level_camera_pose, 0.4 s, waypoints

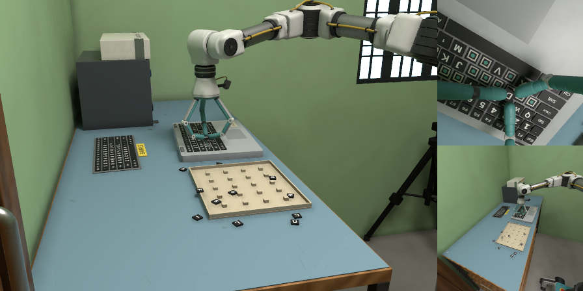R -38 403 1178, 0 100 0, 18 0 -98, 13, tips 0 -11 166, 12 6 167, -12 7 167. Base. Camera 415, 0 33 95, 100 0 0
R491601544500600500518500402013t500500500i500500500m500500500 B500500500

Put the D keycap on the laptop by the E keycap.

R491603544500600499523499403000t500503498i497498498m502498499
